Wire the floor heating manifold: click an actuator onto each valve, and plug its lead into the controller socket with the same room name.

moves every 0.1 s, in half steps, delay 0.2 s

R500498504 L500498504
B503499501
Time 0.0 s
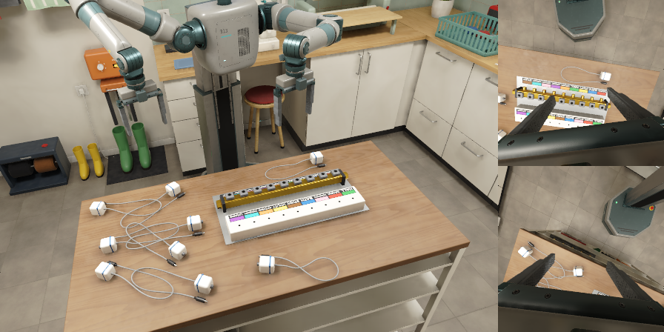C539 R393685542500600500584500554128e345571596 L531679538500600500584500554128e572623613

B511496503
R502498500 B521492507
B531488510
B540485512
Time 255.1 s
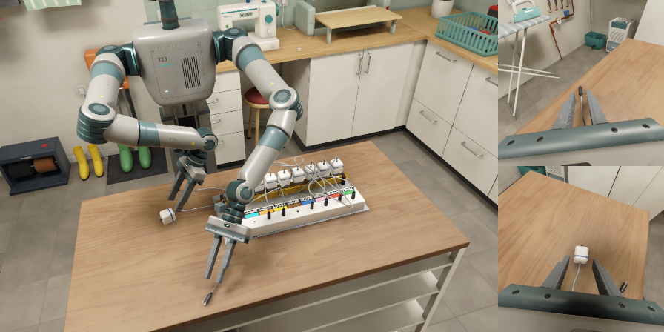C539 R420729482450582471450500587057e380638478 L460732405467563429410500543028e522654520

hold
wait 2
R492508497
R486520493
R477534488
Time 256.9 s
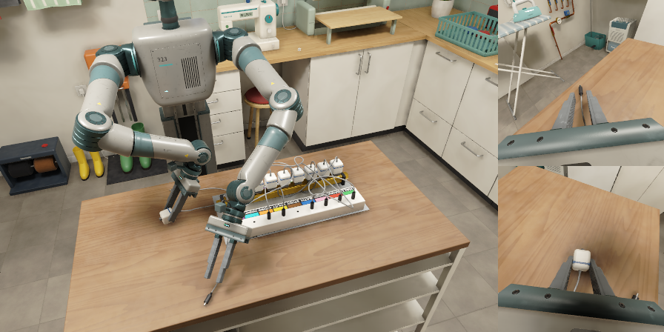C539 R414739478450582471450500587039e375644478 L460732406467563429410500543028e522654520

R500498502500500500490
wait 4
R498482502
R500464506500500498500
R507432521503502488500
R515410543508502476500e452440493
R527400574513506457500e422438495 Le492502495
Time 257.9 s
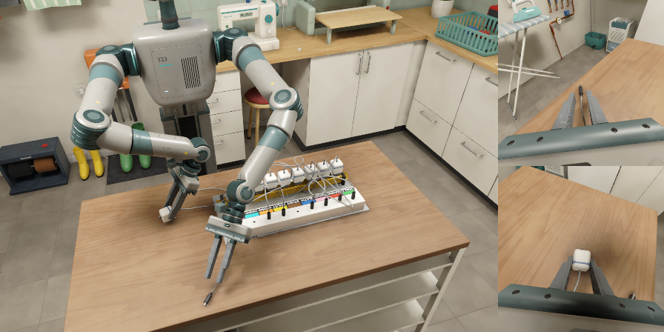C539 R414735479451582471450500587039e374642478 L460732406467563429410500543028e522654520

R539402599520508441500e398450499 L498498506e488490493
R555406608525508430500 Le488488493
R569408605527510426500
R588412588529510424500
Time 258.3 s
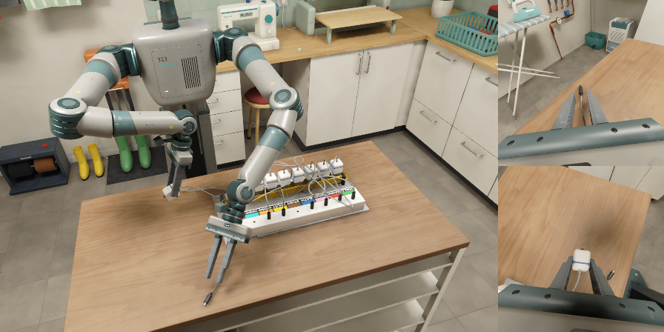C539 R420718492476595480454507588039e362632477 L460732406467562429410500543028e522654520

R607418574533510424500
R625430551533508422500
R634448529535508422500
R631482495538508420500e434616524
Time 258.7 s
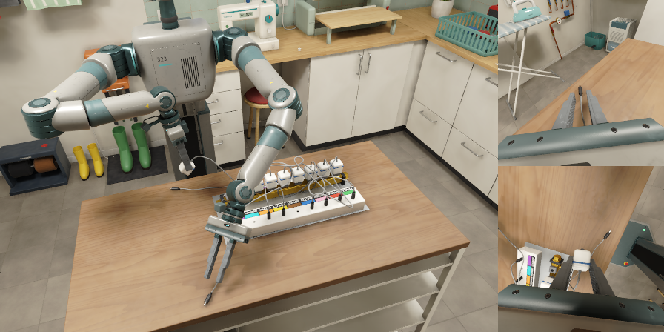C539 R436703507521598498463510592039e345631478 L460732406467563429410500543028e521653520

R619518466537508422500
R598552441533508430500
R577572431528508440500
R554580438517506459500
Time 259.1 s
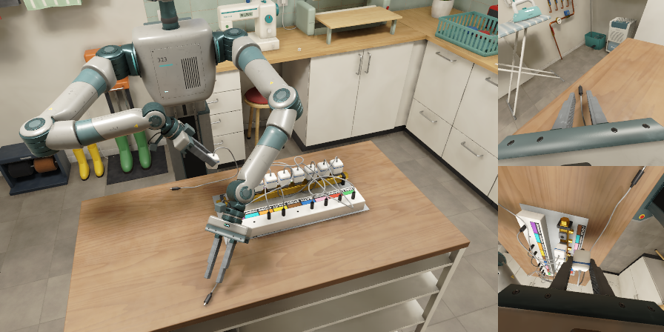C539 R459701506563576517470503595039e334649482 L460732406467563429410500543028e522653520

R538578448507506478500
R527554460
R522530467
R513510479
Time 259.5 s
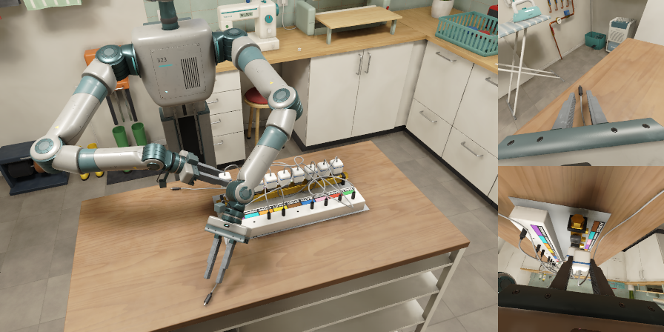C539 R468714495579558522473500596039e330670488 L460732406467563429410500543028e522653520

R505504490
hold
hold
hold
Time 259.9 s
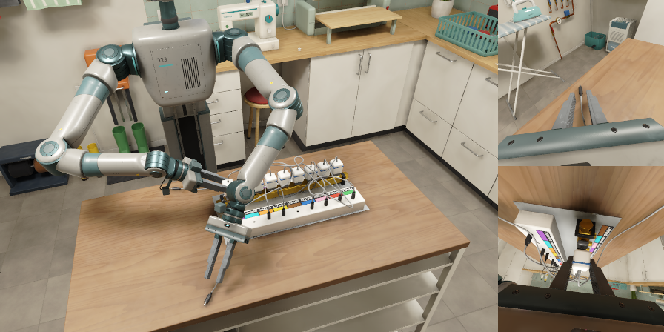C539 R470717491579558521474500597039e333673488 L460732406467563429410500543028e522653520

hold
hold
R502498504
hold
hold
R502498504
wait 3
R500500502500500498500
R500502500
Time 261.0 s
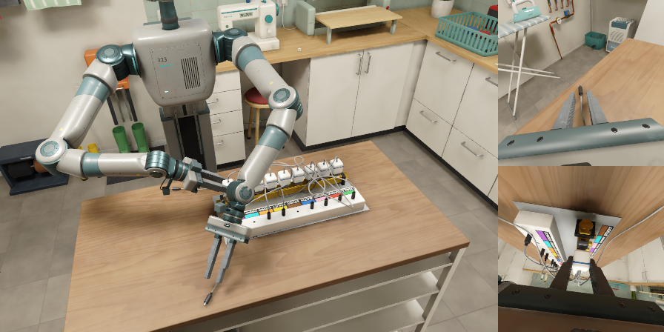C539 R470717491579558521474500597039e333673488 L460732406467563429410500543028e522653520

R500506500
R500510500
R502516504
R502520504502500502500e508504501
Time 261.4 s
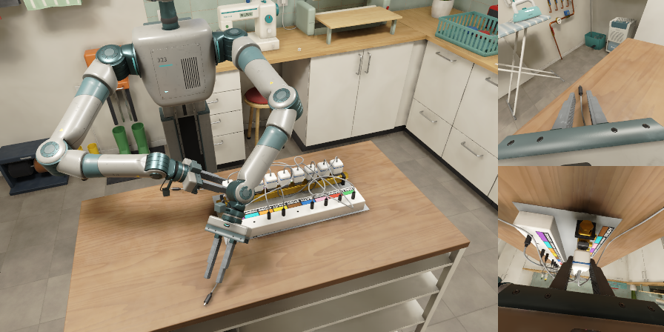C539 R470718491579557521474500597039e333674489 L460732406467563429410500543028e522653520

R500526506502500504500
R501534508502498506500
R501540510499498508500
R503546510499498510500
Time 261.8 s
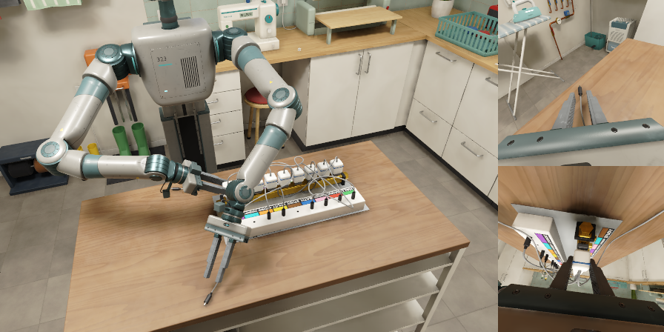C539 R470719491580556521474500597039e333674489 L460732406467563429410500543028e521652520

R503540512
R501536510
R501524508502500506500
R502512506502500504500
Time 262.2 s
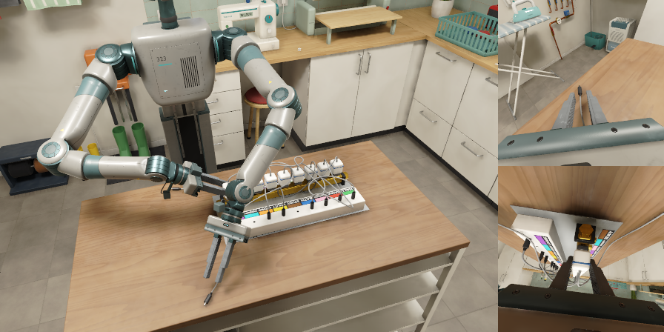C539 R470720491580557521474500597039e333675489 L459732406467563429410500543028e521653520

R500502504500500502500
R500494502
R502492502500500500500
hold
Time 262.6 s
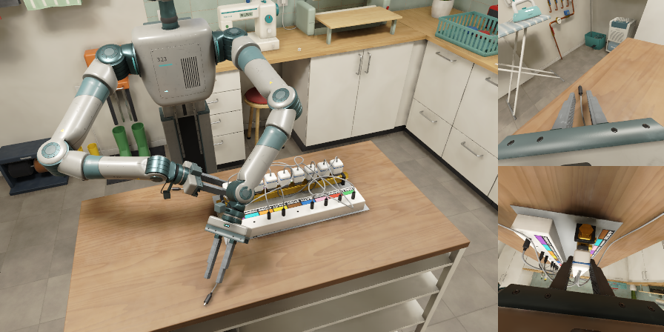C539 R470720491580557521474500597039e333675489 L460733406467563429410500543028e521653520

hold
hold
hold
L496506496
L491516487
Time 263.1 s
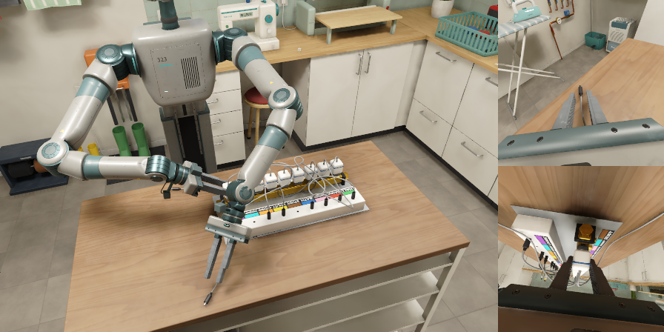C539 R470720491579557521474500597039e333675489 L460732406467563429410500543028e522652520

L486526475e438510476
L484532467e425518477
L484528467e429532483
L488522475498498500500
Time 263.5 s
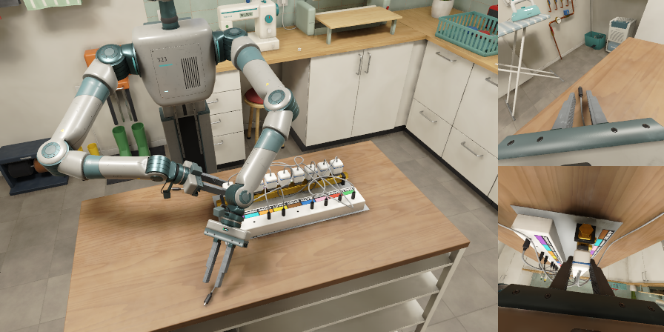C539 R470720491579557521474500597039e333675489 L459735403467563430410500543028e517653518

L493512489
hold
hold
hold
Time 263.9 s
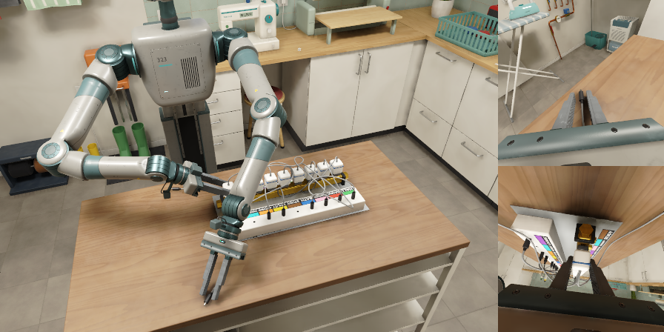C539 R470720491579557522474500597039e333675489 L456740397467562429409500543028e507658515

L499496508500500500472
hold
hold
hold
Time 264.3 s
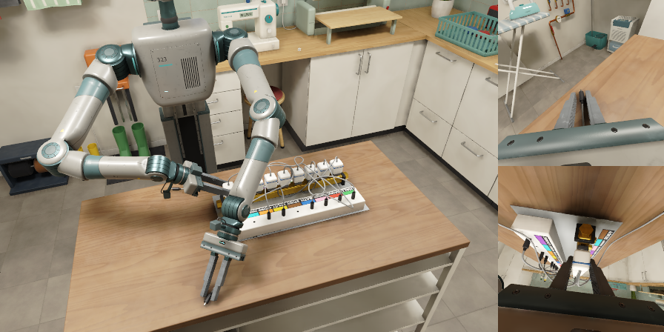C539 R470720491579557521474500597039e333675489 L456740396467562429409500542012e506659515

hold
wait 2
R500494502500500498514
hold
hold
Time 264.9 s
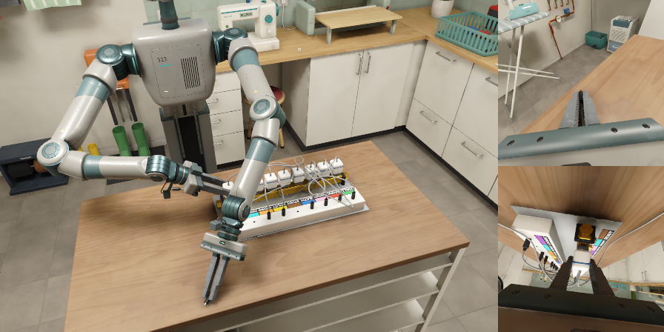C539 R470720491579557521474500597039e333675489 L456740396467563429409500542011e506659516

hold
R498500504 L497494508
R488492501 L497482508
R472480496 L499464510502498502500
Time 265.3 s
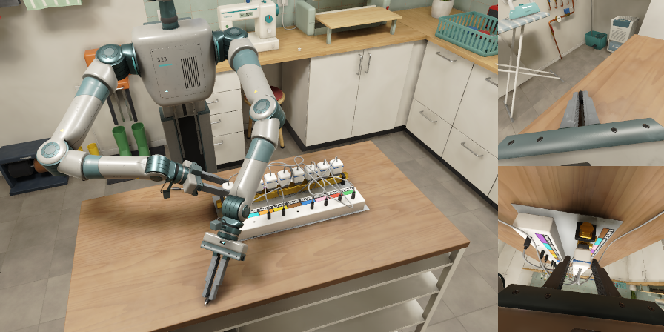C539 R470719491580556522474500597053e333675489 L457740396467563429409500542011e506659516

R443458488500500502500 L510442525512488507500e530448496
R413440478 L521430542525476512500e546430503
R388430470497500510500 L534438560539464517500e552430508
R372434463495500518500 L541456573549454521500
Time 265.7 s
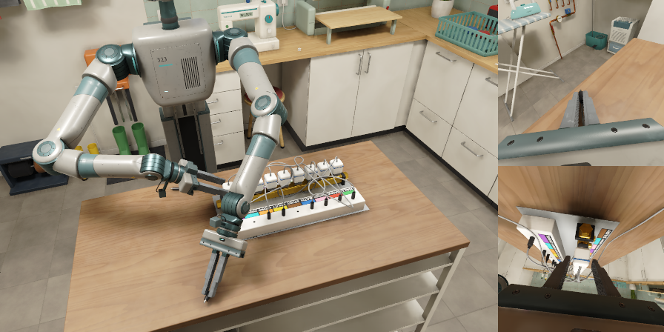C539 R466716489580557521474500597053e328673490 L457736397468564430408498540011e508654515

R365440457492500526500e421416515 L545472579554448526500
R363444454492498532500 L549476582558446528500
R361448452492498536500 L552478584560444528500
R363448454492498536500 L552476586562446530500
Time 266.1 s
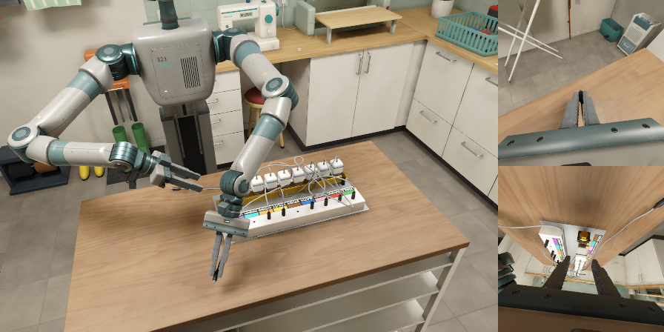C539 R443705483574564519475501597053e312660493 L464727408476577441403479512011e518641517

R367452457492500534500e454434521 L552476588564446530500
R378456460494500532500e461440519 L552476588566446531500
R406466469494500526500 L554474590566446531500
R437476480497500518500 L556476592568448531500
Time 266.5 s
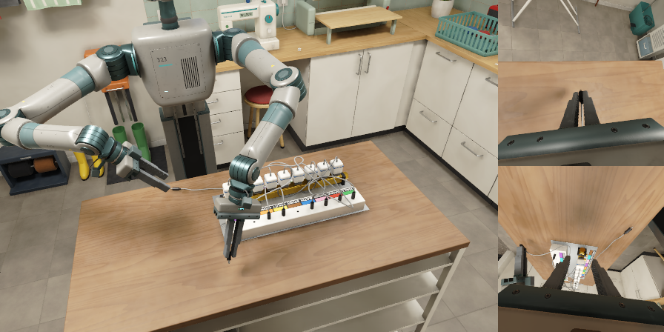C539 R418696474560579516474500597053e300646497 L474723422477591465412466468011e524635519

R469488490 L560474592570450531500
L558474594570454533500
L556480594568458531500
L548490592562464528500
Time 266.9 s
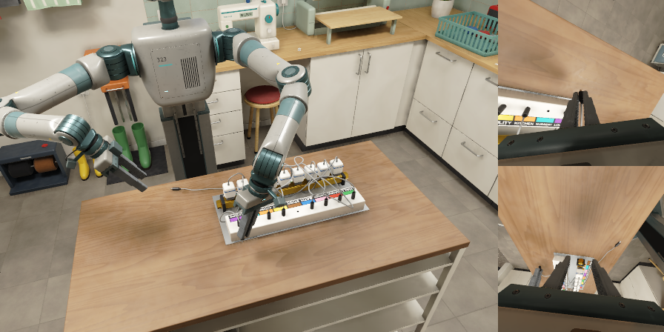C539 R405691469550586513474500597053e296640500 L484719438467594495435474429011e529636522

L529516578545476521500
L510540563525488512500
L496540552
L493524542
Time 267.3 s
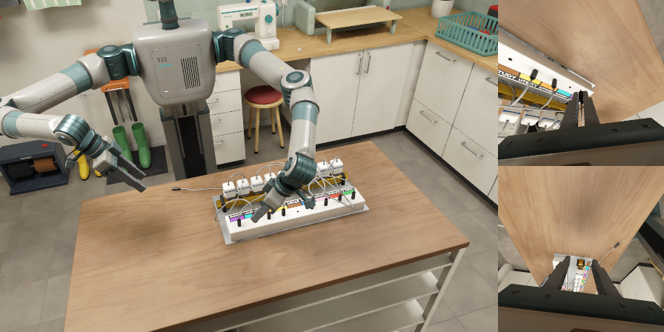C539 R404691469550586513474500597053e296640500 L493718453450584520457495410011e532642524

L494508528
L497500514
hold
hold
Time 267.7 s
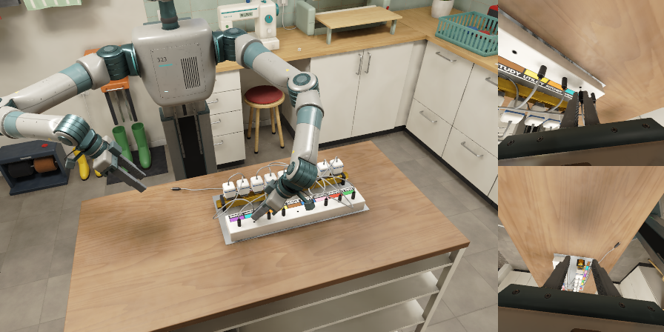C539 R405691469550586513474500597053e296640500 L492723461448583523458499409011e537644528

hold
hold
hold
L504498502
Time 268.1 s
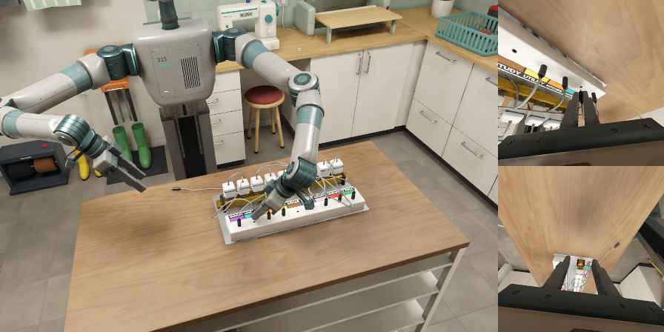C539 R405691469550586514474500597053e296640500 L492723461448582523458499409011e538644528

hold
L502498502
hold
hold
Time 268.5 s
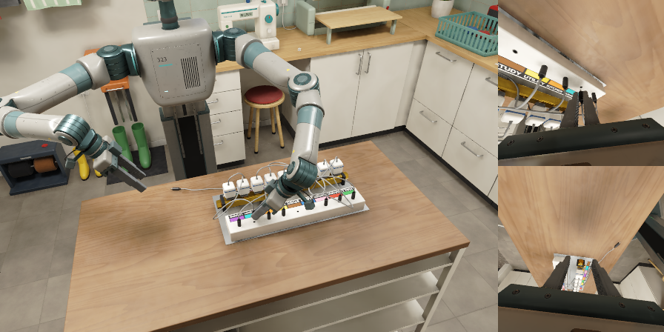C539 R405691469550586513474500597053e296640500 L492723461448582523458499409011e538644528

L500500500504500500500
L500502498506500500500
L498504498
L498504502
L502506504
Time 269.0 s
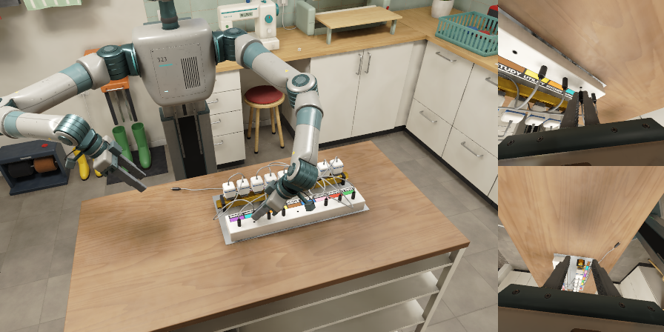C539 R405691469549586513474500597053e296640500 L492724460448582524458500409011e535645526

R502496504 L502510504
L502516504
L500522506500500498500
L501530508498500496500
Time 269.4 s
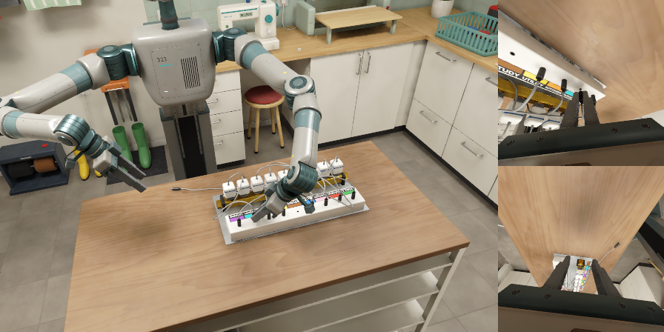C539 R405691469550586513474500597053e296640500 L492725460448582525458501409011e534646526

L501534508498500494500
L501532510
L501524508
L502516506
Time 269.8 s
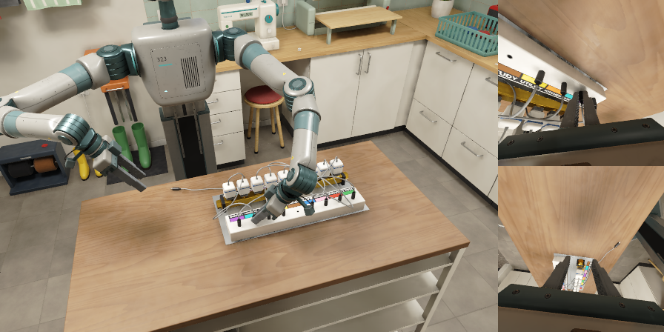C539 R404691469550586513474500597053e296640500 L492727460448582524458500409011e534648526

L502508506502502498500
L500500504502502500500
L500496504
L500494504500500500500
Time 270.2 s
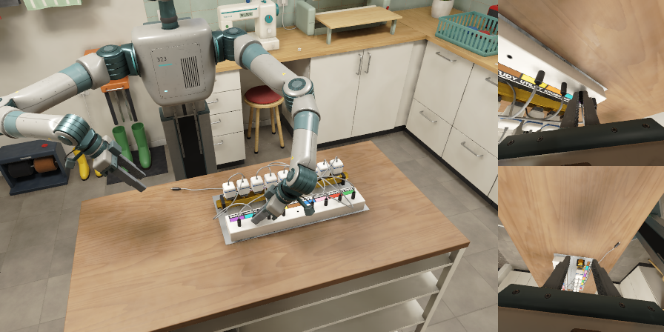C539 R404691469550586513474500597053e296640500 L492727460448582524458501409011e533648525

hold
hold
hold
L500494504500500500515
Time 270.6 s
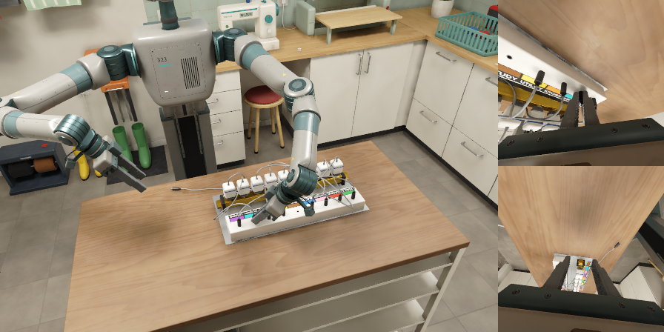C539 R405691469549586514474500597053e296640500 L492727460448582525458501409011e533648525

hold
hold
hold
L506494500
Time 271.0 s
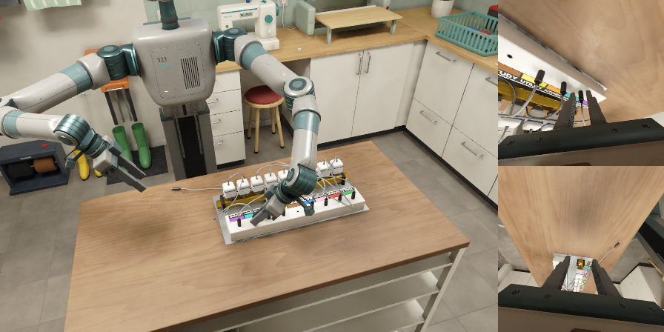C539 R405691469550586513474500597053e296640500 L492727460448582525458501409026e534647525

L512482499
L522458494498500502500
L535430488496504504500
L530404494487514507500
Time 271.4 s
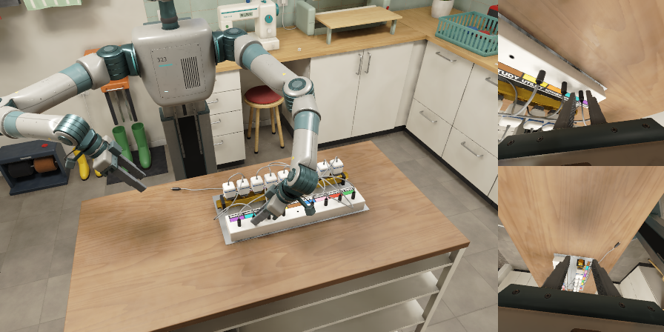C539 R405691469550586514474500597053e296640500 L493726459448582525458501409026e533647525

L509386509471530514500e541438521
L476392530459542519500
L448416553450548523500
L427446569448550525508
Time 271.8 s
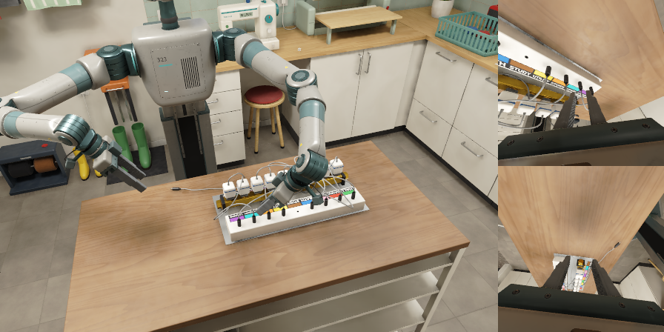C539 R405691469550586514474500597053e296640500 L497711458447581523451492413026e537639527

L410468580444552524500
L398482589442554524500
L389490595440556522500
L387494598438554520500
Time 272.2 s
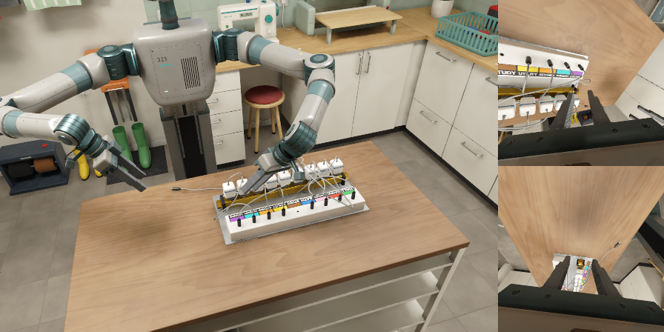C539 R405691469550586513474500597053e296640500 L486699468441580514431460440034e553633539

L387498598437554518500
L387500598437552518500
L387500598435552516500
L389506597435552514500e507532513
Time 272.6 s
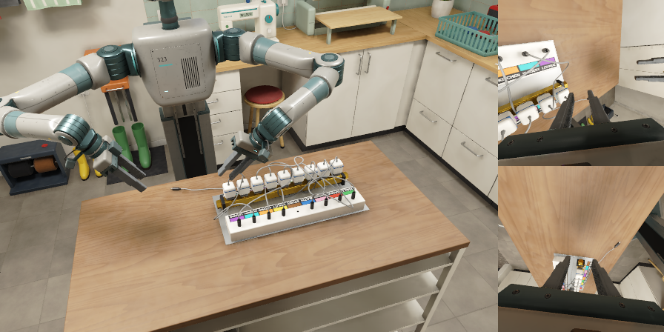C539 R405691469550586514474500597053e296640500 L466698485436576505424437486034e562638549

L393518593433550511500
L402534585431550511500
L412554578429550509500
L423570569427548507500
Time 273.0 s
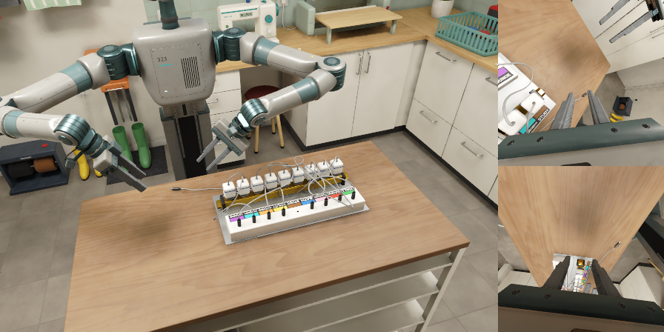C539 R405691469550586514474500597053e296640500 L446699502430571496433436537034e564643552

L434590560427546505500
L444604552430544503500e481604515
L457610541434538501500e480604523
L468600534442532500500e482592527
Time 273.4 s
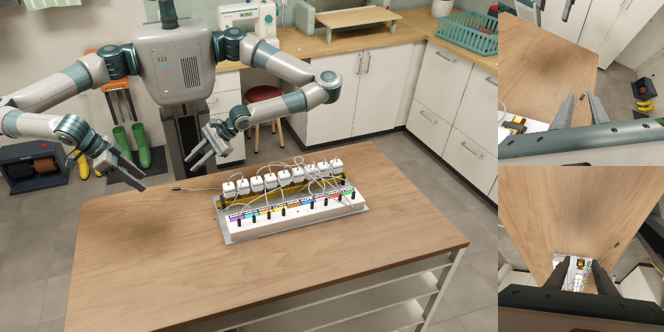C539 R405691469550586514474500597053e296640500 L431711515424564487454461579034e561657553

L478576525456522499500e487566521
L487548515472514500500e489540513
L494524506486506499500e494518504
Le498506500
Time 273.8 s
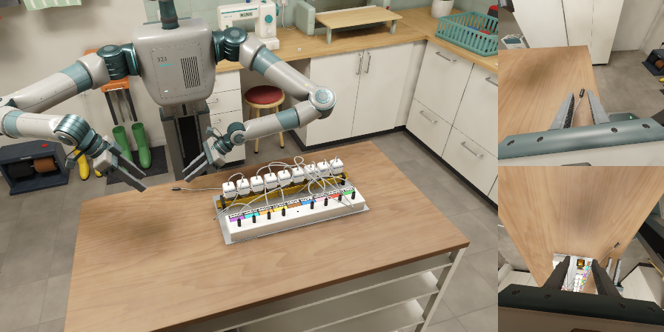C539 R405691469549586513474500597053e296640500 L425730521421558481473494596034e558674557

L500500502
L500498502500500500500
hold
L498500502
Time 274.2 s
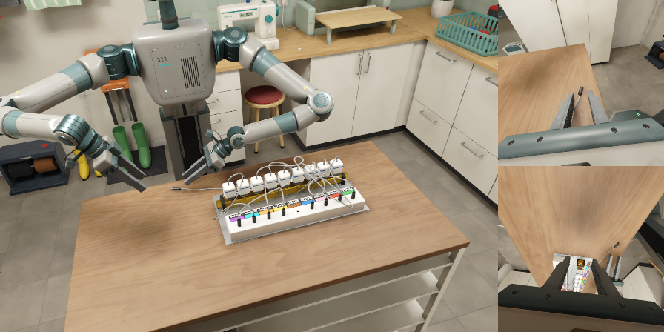C539 R405691469550586513474500597053e296640500 L424733521420557480476500597034e557677558

L488508499
L476518496
L464526492
L459530489
L461528491
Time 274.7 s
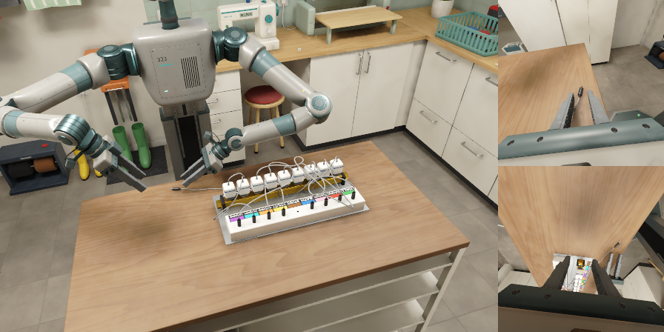C539 R405691469549586513474500597053e296640500 L421735521420557480476500597034e555679557

L470524494
L484512499
L494504500
hold
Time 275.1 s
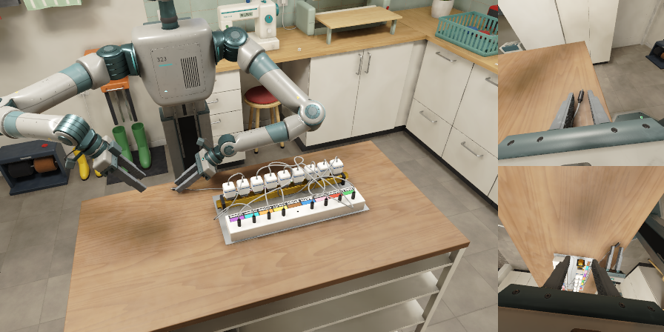C539 R404691469550586513474500597053e296640500 L414740519420557480476499597034e549686555

hold
L500498502500502500466
hold
hold
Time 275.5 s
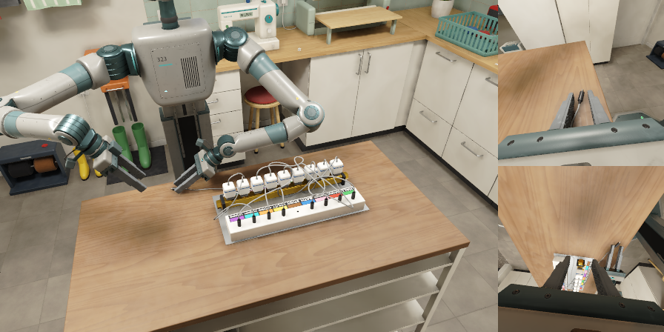C539 R405691469550586513474500597053e296640500 L414740519420557480476500597032e548687554

L502498504
hold
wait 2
L500484502
L502466502500498500500
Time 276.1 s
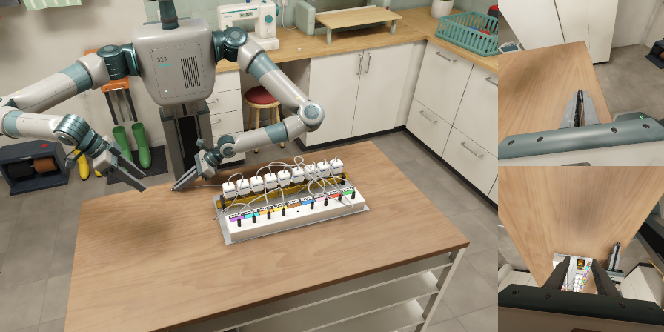C539 R405691469550586513474500597053e296640500 L414740519420557481476499597012e548686554

L512434501506494502500e517464491
L526406500516488503500e529440490
L548386495532480504500
L567378493544472505500
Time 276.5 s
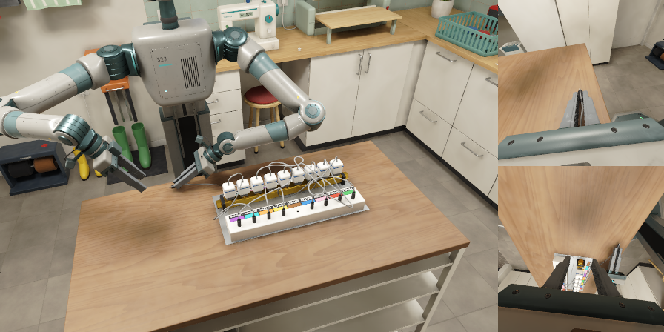C539 R404691469550586514474500597053e296640500 L414735519420557480475498597012e549684554

L579378491552466506500e561390514
L583376492556462506500e559386522
L585376490556460504500
L587378488556460504500
